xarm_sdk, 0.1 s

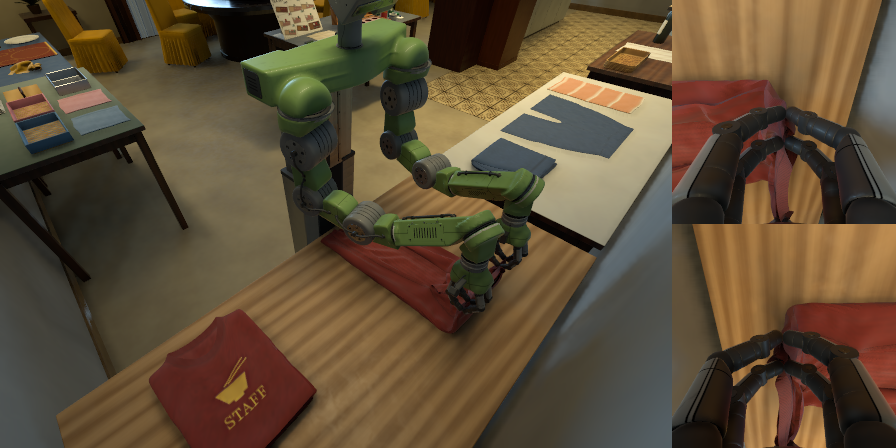R 572 -109 939, 17 0 -99, -99 0 -17, 0, tips 19 -8 144, 18 7 143, -18 7 144, -18 -8 144. L 573 94 939, 17 0 -99, 99 0 17, 0, tips 18 8 145, 18 -6 145, -18 -7 144, -18 8 145. Base. Camera 661 -653 1694, -51 48 -71, 70 72 -2
right.set_servo_cartesian([572.2, -108.9, 939.1, -170.2, 0.1, -90.2])
right.set_gripper_position(0)
right.move_thumb(18.9, -7.9, 143.9)
right.move_index(18.4, 6.5, 143.2)
right.move_middle(-18.4, 6.9, 144.0)
right.move_ring(-18.4, -8.1, 144.0)
left.set_servo_cartesian([573.0, 93.8, 939.0, 170.3, 0.0, 89.8])
left.set_gripper_position(0)
left.move_thumb(18.2, 8.2, 144.7)
left.move_index(18.4, -5.5, 144.6)
left.move_middle(-18.4, -7.3, 144.0)
left.move_ring(-18.4, 8.1, 145.0)
base.move(0.0, 0.0, 0.0)

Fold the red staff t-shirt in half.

right.set_servo_cartesian([571.4, -109.4, 965.3, -170.2, 0.1, -90.2])
right.move_thumb(18.8, 17.8, 128.1)
right.move_index(18.4, -29.5, 117.3)
right.move_middle(-18.4, -30.0, 116.9)
right.move_ring(-18.4, 29.1, 117.4)
left.set_servo_cartesian([572.2, 93.3, 965.2, 170.3, 0.1, 89.8])
left.move_thumb(18.2, -19.1, 127.5)
left.move_index(18.4, 33.4, 114.6)
left.move_middle(-18.4, 30.5, 116.7)
left.move_ring(-18.4, -31.6, 115.7)
base.move(0.1, 0.0, 0.0)
